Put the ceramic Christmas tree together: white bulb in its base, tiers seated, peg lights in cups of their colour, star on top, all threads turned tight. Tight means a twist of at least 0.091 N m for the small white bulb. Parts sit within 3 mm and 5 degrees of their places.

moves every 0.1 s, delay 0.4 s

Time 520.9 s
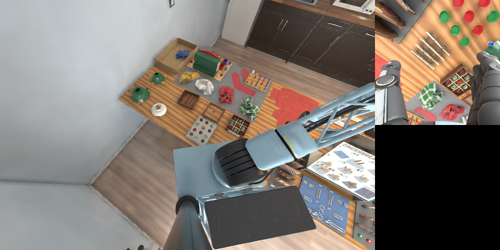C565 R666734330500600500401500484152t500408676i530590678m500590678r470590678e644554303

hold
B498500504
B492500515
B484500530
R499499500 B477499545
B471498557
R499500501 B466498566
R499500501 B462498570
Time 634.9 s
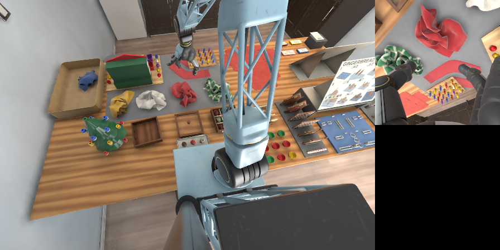C565 R498657417504599510414498551092t500442676i530619662m500557678r470625657e523514325

R500501500500501500500
hold
hold
hold
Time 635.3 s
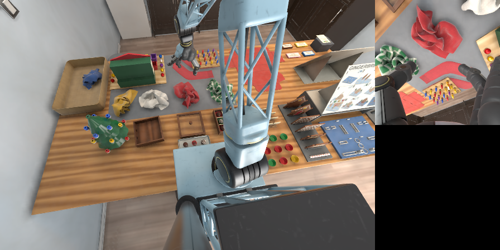C565 R498656417503599510414498551092t500442676i530619662m500557678r470625657e523514326

R507503511m500498500
R514508524t500504500m500495500
R524513539502500500500t500507500m500491500
R528516548504499499500t500511500m500489500
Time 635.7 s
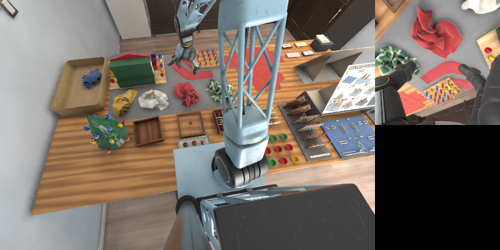C565 R498657417503599510415498552092t500442676i530619662m500557678r470625657e523514326

R532516552505498498500t500511500m500488500
R532518554505498498500t500511500m500488500
R533518554507498499500t500511500m500488500
R533517554508498499500t500512500m500488500
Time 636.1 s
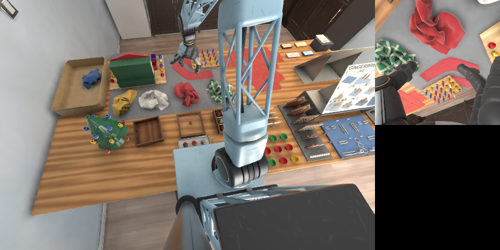C565 R505660428504599511415497552082t500445676i530619662m500551678r470625657e524519335

R533517554508498498500t500512500m500489500
R532517555508498498500t500512500m500496500
R533518554508498498500t500505500m500496500
R533517554508498498500t500505500m500497500
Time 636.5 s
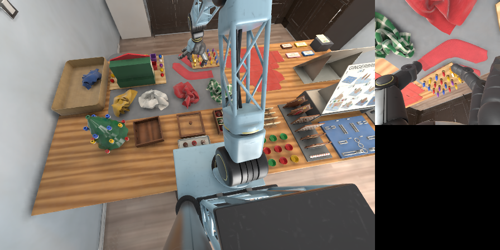C565 R519668453505598519413495549053t500459676i530619662m500535678r470625657e528529349

R533518554508498498500t500502499i500505495m500496499
R532519555509498498500t500508498i500503498m500489497r500497503
R533520554509499499500t500502500i500506495m500499501r500500499
R532520553508498499500t500504499i500504496m500495499r500499501
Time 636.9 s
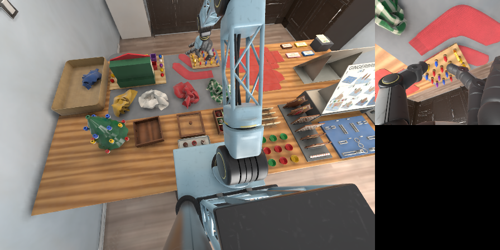C565 R531674472507596527412493547038t500468676i530619662m500530678r470625657e534542362

R532521553508498499500t500499501i500504496m500504502r500502498
R531522552507498499500i500502498
R527522546506499499500
R524520539505499499500r500502498
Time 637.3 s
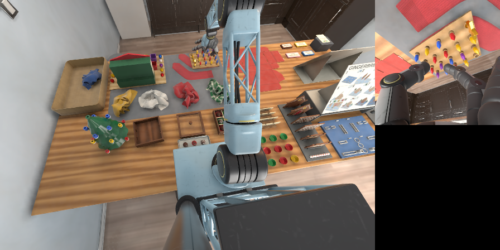C565 R545683497508592538411490544028t500472675i530623659m500524677r470623658e541558373

R516517528
R511514517503500500500
R503509508
hold
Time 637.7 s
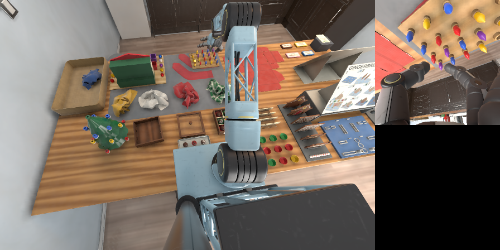C565 R555691514508590543410489542031t500472676i530625657m500526678r470622659e548577382

hold
hold
hold
hold
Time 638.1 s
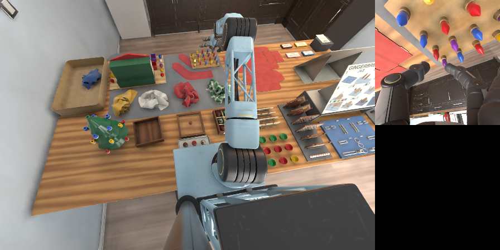C565 R559696521508589546410488541031t500471676i530625657m500526678r470623659e550585385

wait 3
R500511501t500503500m500496500r500502498
R500521501t500507500m500493500
R500526501t500510500m500490500
R500519501t500505500m500497500
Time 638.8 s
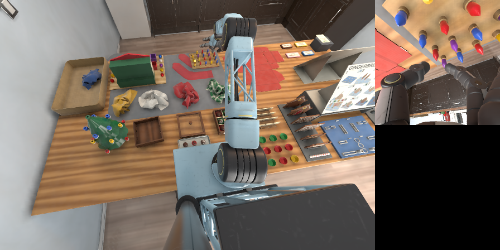C565 R559696521509588546410487541031t500472676i530625657m500526678r470623659e550584385

R500511500t500504499i500498502m500494498r500501499
R500505500t500501500i500499500m500498500r500503497
R500502499t500504500i500499500m500495500r500503497
Ri500501499
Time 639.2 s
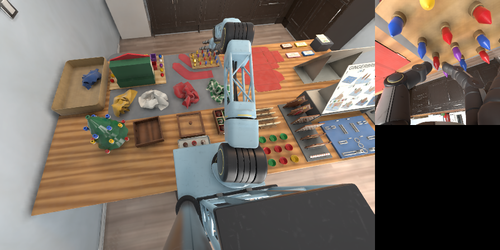C565 R559705521508588546410488541016t500479676i530625657m500518678r470622659e550590386

Rt500501500m500499500
Rt500503498i500499501m500494497r500502498
Rt500506497i500493506m500488495r500498501
R500493500t500508497i500493506m500485494r500494505
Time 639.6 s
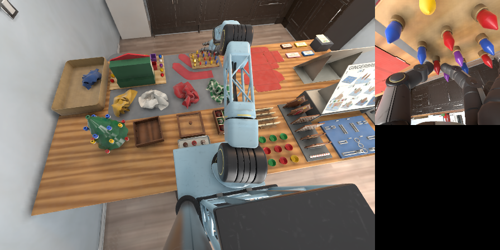C565 R559706521509588546410487541012t500481676i530624657m500516678r470621660e550591387

R500480500t500508497i500492506m500487495r500493506
R494467498t500509497i500492506m500487495r500494504
R484460493i500492506r500495503
R471458488i500492505r500496503
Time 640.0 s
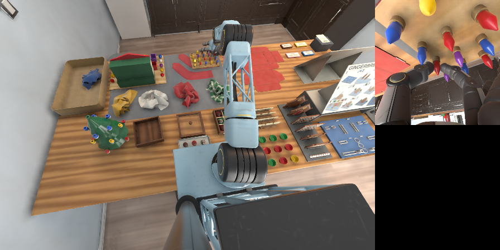C565 R559705521509588546410488541010t500481675i530620661m500515677r470616664e550590386

R461455484i500492505r500493504
R454456481i500492505e465458482
R450459479i500492505r500497502e462461480
R448462478499501499500i500492505r500496502e462465479
